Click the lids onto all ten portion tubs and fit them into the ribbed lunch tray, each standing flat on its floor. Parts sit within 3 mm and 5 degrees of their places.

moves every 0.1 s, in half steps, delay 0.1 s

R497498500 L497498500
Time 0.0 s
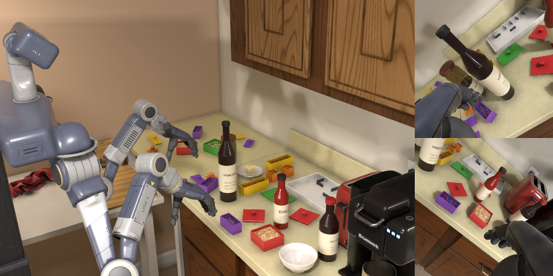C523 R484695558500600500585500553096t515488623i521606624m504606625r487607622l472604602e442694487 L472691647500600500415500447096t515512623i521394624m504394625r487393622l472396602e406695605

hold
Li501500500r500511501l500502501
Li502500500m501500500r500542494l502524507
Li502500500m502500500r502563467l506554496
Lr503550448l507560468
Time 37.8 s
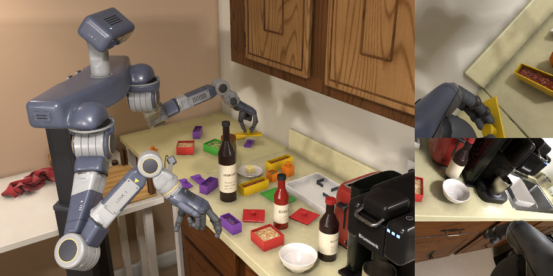C523 R489695539500600500598500479096t515488623i523606624m506606625r490540566l478539560e410694516 L540709754502600500402501480012t514468624i524442626m506441626r490457556l478458551e441679731

L499496469498544499500e508492506
L498496470498544499500t501489497i498505498
L498494470500544500500
L498494470500544500500
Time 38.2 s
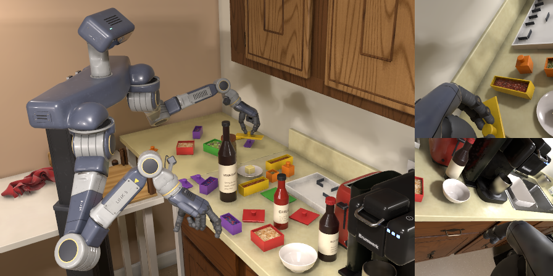C523 R489695539500600500598500479096t515488623i523606624m506606625r490540566l478539560e410694516 L540708747502600499401502514012t515468624i524442626m506441626r490457556l478458551e443677732

L495494471498544499500
L493496469498544499500t501491497i500504498m500506497
L493494469500544500500t500492498m500505498
L494494465500544500500e522484504
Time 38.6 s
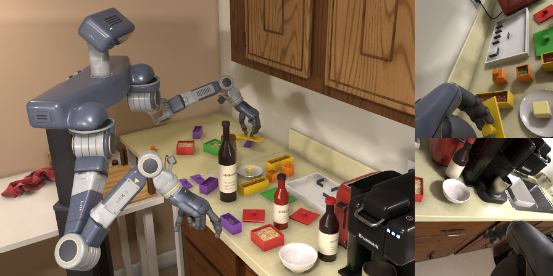C523 R489695539500600500598500479096t515488623i523606624m506606625r490540566l478539560e410694516 L540707741502600498411502546012t515468624i523441625m506441625r490457556l478458551e447675733

L494494462500542500500i499503499e522484504
L495494461500544500500e527488501
L496494456498544499500e530490501
L497494452498544499500e531490499
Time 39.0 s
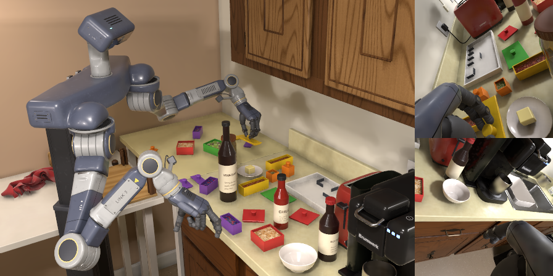C523 R489695539500600500598500479096t515488623i523606624m506606625r490540566l478539560e410694516 L539706733501600498432502573012t515469624i524442625m506441625r490457556l478458551e452672734

L497494449500544500500e534490496
L498494448500542500500e535490494
L499496446500542500500e536490493
L499496443500544500500t500491497e539490492
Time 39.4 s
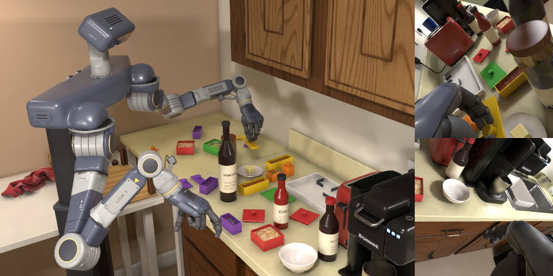C523 R489695539500600500598500479096t515488623i523606624m506606625r490540566l478539560e410694516 L539705722501600497460503592012t515469624i523441625m506441625r490457556l478458551e459670733

L497498442499544502500
L497500442497542500500t500490497i499504499m500506497
L500502442498542499500
L500504442500544500500
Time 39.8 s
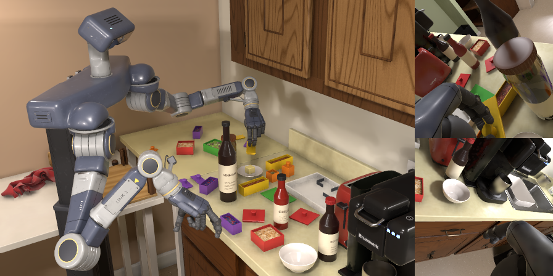C523 R489695539500600500598500479096t515488623i523606624m506606625r490540566l478539560e410694516 L540705709500600496493504600012t514468624i523441625m506441625r490457556l478458551e467669731

L497508442499544502500
L496512444499542502500e542492479
L496516446500542500500t500489497e540492478
L495520451500544500500e540492475
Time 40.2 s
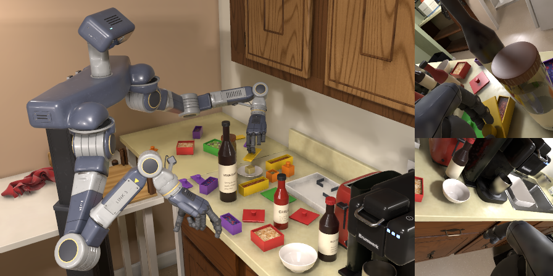C523 R489695539500600500598500479096t515488623i523606624m506606625r490540566l478539560e410694516 L540708696498600496526504596012t515468624i523441625m506441625r490457556l478458551e477668726

L494526452499544502500e541486476
L495528455498542499500e541486476
L495530461498538499500i499505498e534494473
L495530468500532500500
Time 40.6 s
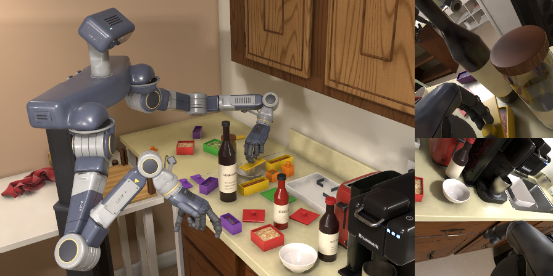C523 R489695539500600500598500479096t515488623i523606624m506606625r490540566l478539560e410694516 L539713686497600496557505582012t514468624i523441625m506441625r490457556l478458551e485665721

L496526476500524500500
L497522485500516500500
L496512492500508500500
hold
